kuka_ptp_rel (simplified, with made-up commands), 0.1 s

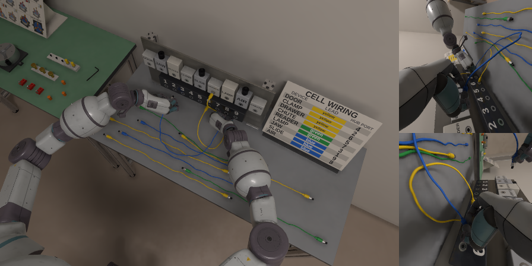R joints 109 31 -103 70 99 -12 -76, 999 -74 79, 78 -2 -62, 2 100 0, 0, tips 24 43 133, 27 72 136, 9 56 78. L joints 81 42 -45 97 72 -51 -72, 887 154 225, 78 -2 -62, 3 100 1, 1, tips 24 -43 133, 27 -73 136, 9 -56 78. Torso joints 441. Base. Camera 365 -266 1279, 37 20 -91, 46 -89 0

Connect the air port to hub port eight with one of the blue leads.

L: GRIP(0.0)
